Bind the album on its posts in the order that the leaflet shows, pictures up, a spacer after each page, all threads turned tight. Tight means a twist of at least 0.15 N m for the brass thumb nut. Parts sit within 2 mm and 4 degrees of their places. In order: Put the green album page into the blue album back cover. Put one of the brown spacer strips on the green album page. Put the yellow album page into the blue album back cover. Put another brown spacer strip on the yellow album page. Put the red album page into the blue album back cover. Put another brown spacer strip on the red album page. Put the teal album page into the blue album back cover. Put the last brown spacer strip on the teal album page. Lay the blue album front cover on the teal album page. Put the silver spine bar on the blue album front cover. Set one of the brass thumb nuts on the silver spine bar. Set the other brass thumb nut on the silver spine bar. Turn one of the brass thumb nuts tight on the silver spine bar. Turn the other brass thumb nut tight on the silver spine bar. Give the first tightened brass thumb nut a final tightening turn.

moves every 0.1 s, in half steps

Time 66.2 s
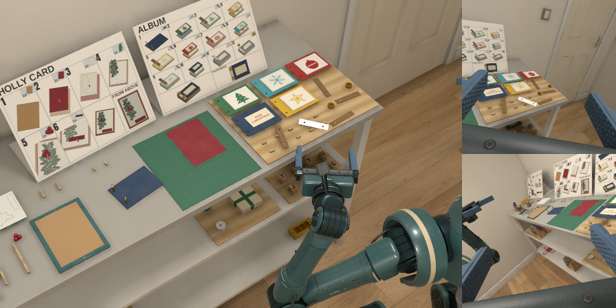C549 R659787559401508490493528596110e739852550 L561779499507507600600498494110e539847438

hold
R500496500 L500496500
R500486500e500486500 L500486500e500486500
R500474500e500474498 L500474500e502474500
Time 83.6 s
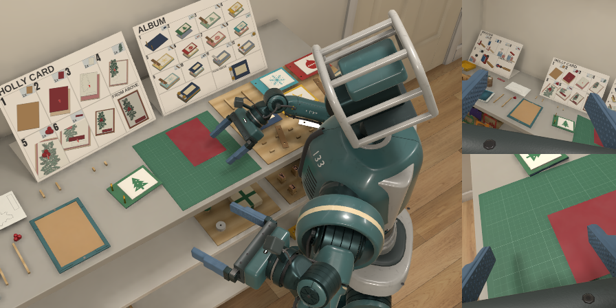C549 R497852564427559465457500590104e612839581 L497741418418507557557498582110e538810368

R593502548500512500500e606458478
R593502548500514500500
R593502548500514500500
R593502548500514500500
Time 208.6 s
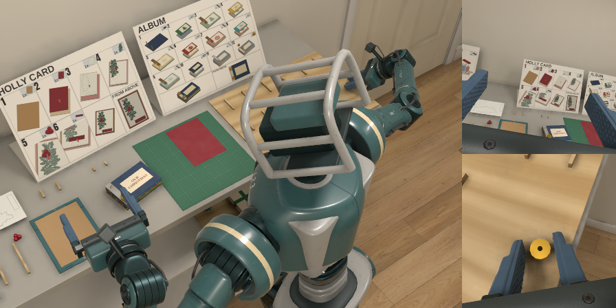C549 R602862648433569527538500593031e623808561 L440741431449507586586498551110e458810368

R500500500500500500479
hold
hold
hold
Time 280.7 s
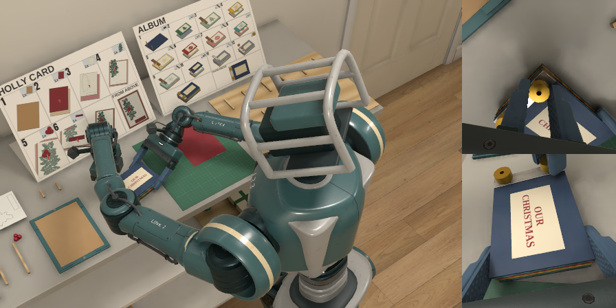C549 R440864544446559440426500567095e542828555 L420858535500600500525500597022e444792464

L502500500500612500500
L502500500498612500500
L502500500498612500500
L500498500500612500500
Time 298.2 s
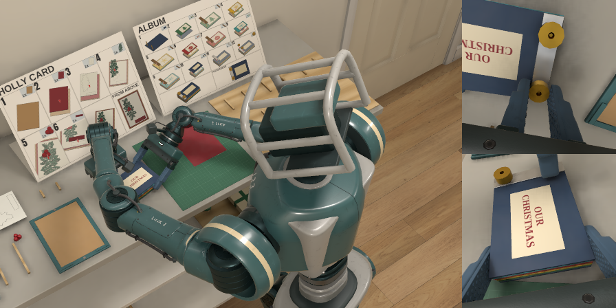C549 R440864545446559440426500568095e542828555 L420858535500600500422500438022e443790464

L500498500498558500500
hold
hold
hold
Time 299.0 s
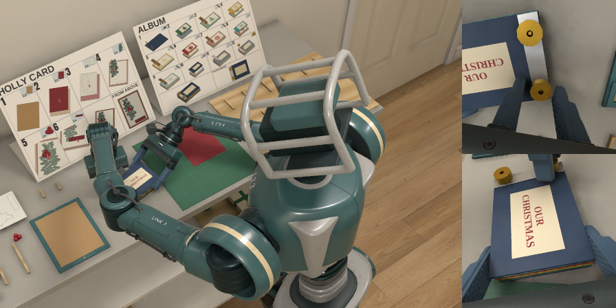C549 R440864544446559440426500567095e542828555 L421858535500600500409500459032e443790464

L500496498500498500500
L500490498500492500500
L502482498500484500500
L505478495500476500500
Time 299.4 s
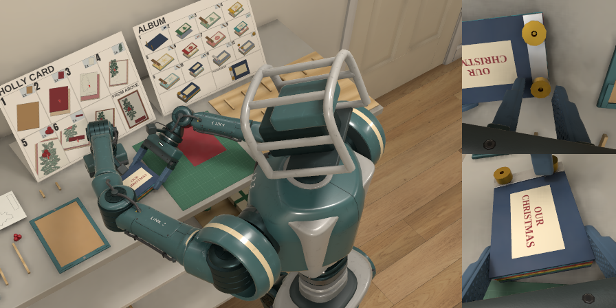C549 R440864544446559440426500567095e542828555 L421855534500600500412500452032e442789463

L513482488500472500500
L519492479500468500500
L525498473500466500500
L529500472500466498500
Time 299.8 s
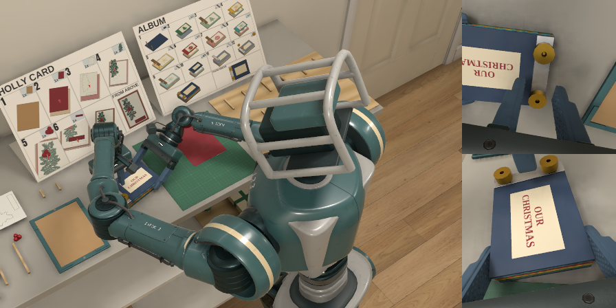C549 R440864544446559440426500567095e542828555 L425854530499600500426500432032e438787457

L529500474500468498500
L529500474500468498500e486508470
L523506477500468500500
L514516486500470500500
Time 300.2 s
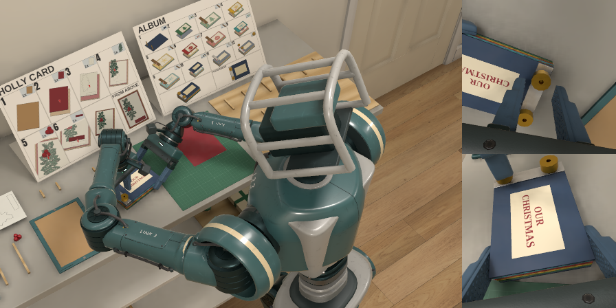C549 R440864544446559440426500567095e542828555 L431855524500600500445500417032e435789450

L507522493500476500500
L504518497500482498500
L500512500500464498500
L500506500500428500500
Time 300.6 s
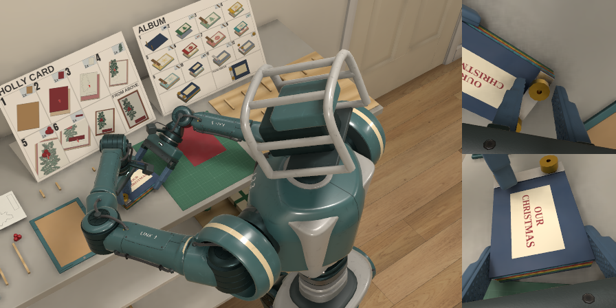C549 R440864544446559440426500567095e542828555 L431858524500600500461500408032e435791449

L500502500500400500500
L500500500500390500500
L500500500500390500500
L500500500500390500500
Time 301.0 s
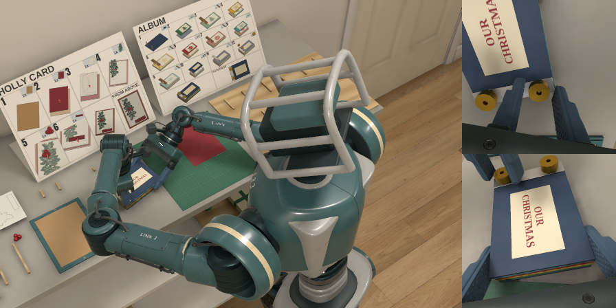C549 R440864544446559440426500567095e542828555 L431858524500600500546500411032e436792449

L500498500500414500500
L500498500500458500500
L500500500500488500500
hold
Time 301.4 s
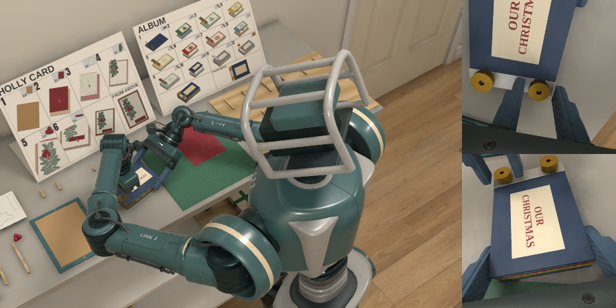C549 R440864544446559440426500567095e542828555 L431858524500600500570500428032e436793449

L500500500500502500478
L500500500500502500500
hold
hold
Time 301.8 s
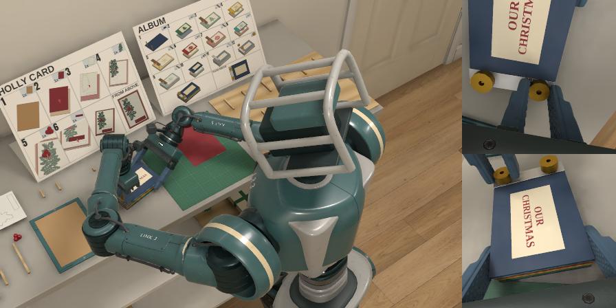C549 R440864544446559440426500567095e542828555 L431858524500600500569500428022e436793449

hold
hold
L500500500500524500500
L500500500500566500500
L502500500500572500500
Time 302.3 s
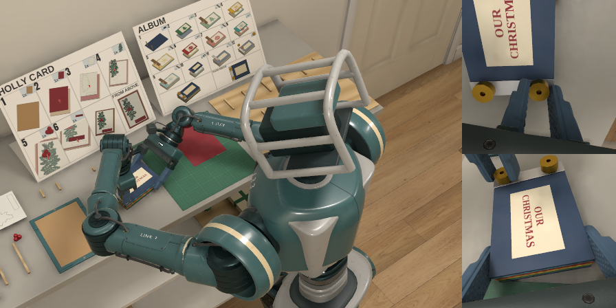C549 R440864544446559440426500567095e542828555 L431858524500600500546500411022e436792449

L502500500500542500500
hold
hold
hold
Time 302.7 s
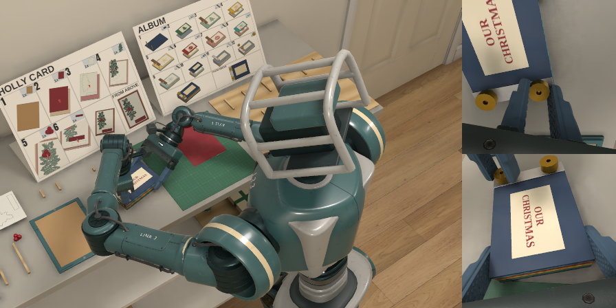C549 R440864544446559440426500567095e542828555 L431858524500600500536500407022e435792449

L500500500500506500500
L500500500500536500500
L500500500500570500500
L500500500500588500500
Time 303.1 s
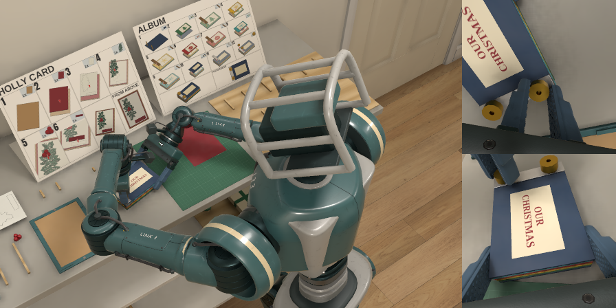C549 R440864544446559440426500567095e542828555 L431858524500600500503500400022e435792449

L500500500498590500500
L500500500498590500500
L502500500500590500500
L500500500500590500500
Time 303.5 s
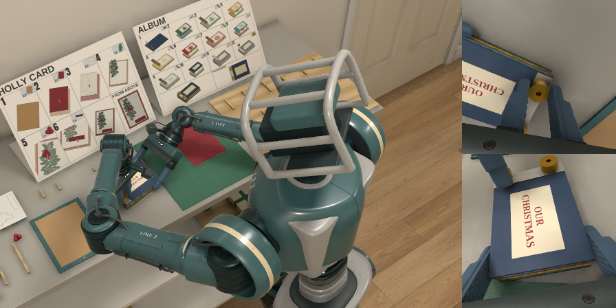C549 R440864545446559440426500568095e542828555 L431858524500600500448500415022e435791449

L500500500500582500500
L500500502500554500500
hold
hold
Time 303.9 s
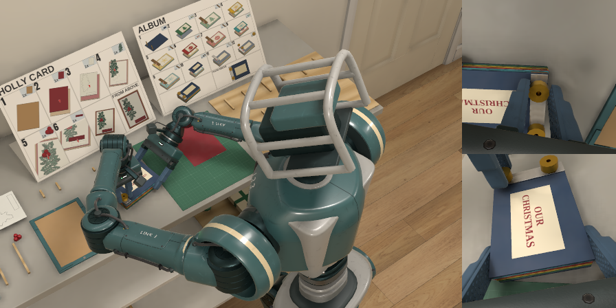C549 R440864545446559441426500568095e542828555 L431858524500600500419500441022e435790450

hold
R500500498500498500515 L500500502500500500514
hold
hold
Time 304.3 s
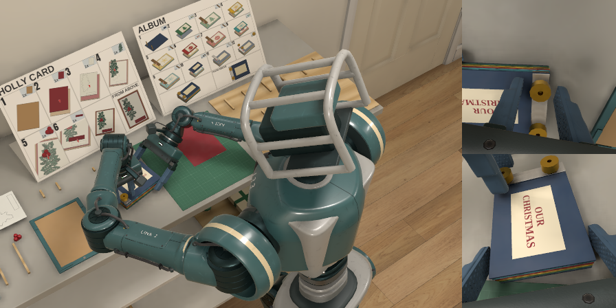C549 R440864544446559440426500567110e542828555 L431858524500600500419500441036e435790450

L500500498
R503490504 L500490498
R507474509 L500472500
R516454518 L503450492
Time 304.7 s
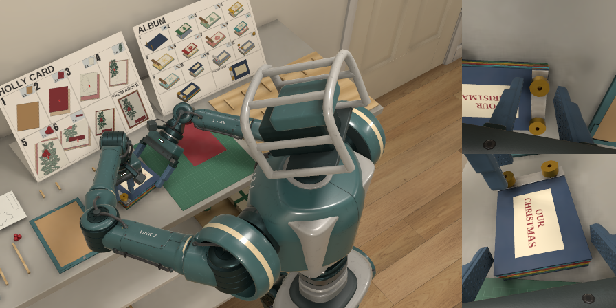C549 R441860546446559440426500567110e543827556 L431854524500600500419500441036e435789449

R526432527e525494523 L511432476
R535422538e528488529 L520428455
R540424543 L532440433
R538438541 L538450422
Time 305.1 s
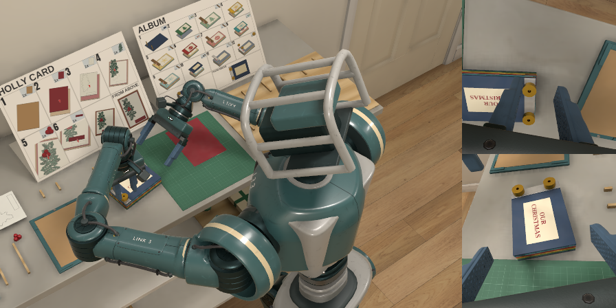C549 R449844554446559441426500567110e549825562 L437840513500600500419500441036e430782439

R528458531498500500500 L538456420
R516476516 L531464431
R505490505 L522476451
L514486472
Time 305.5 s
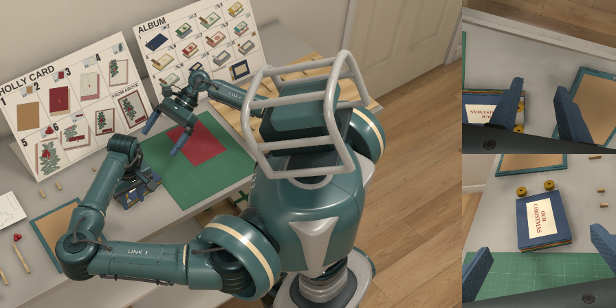C549 R452840557446559440426500567110e551823565 L442834500499600500419500441036e428778426

hold
hold
R500500500
L500500500
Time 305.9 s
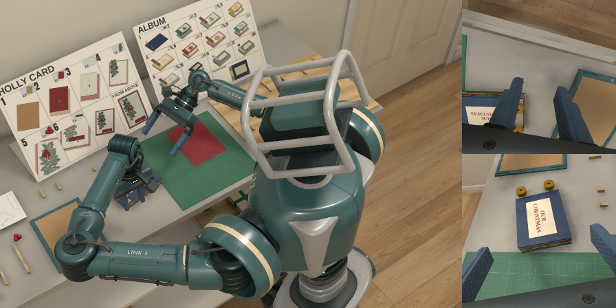C549 R452840557446559440426501567110e551823565 L443833499500600500419500441036e428778425

hold
hold
hold
hold
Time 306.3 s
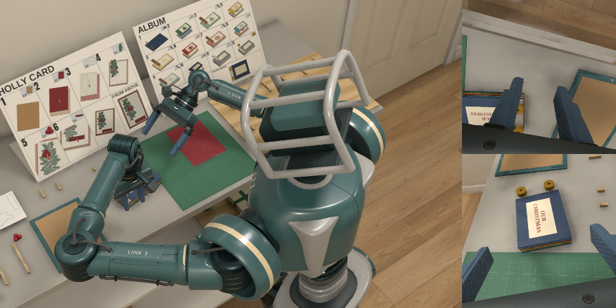C549 R452840557446559440426500567110e551823565 L443833499500600500419500441036e428778425

hold
hold
hold
hold
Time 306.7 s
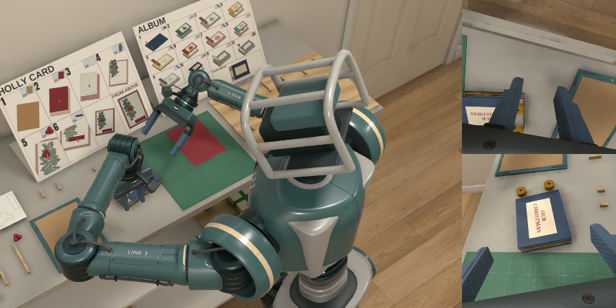C549 R452840557446559440426500567110e551823565 L443833499500600500419500441036e428778425

done
